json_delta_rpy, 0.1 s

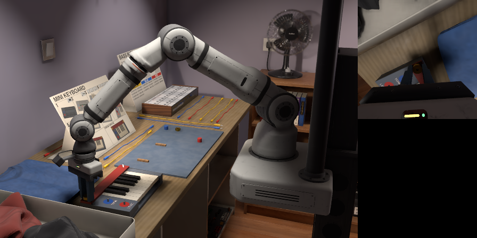R 586 329 61, 0 0 -100, 92 -38 0, 24. Base. Camera -66 1389 718, 30 -90 -32, -95 -32 0

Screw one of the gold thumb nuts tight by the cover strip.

{"arm": {"grip": 0.31}}
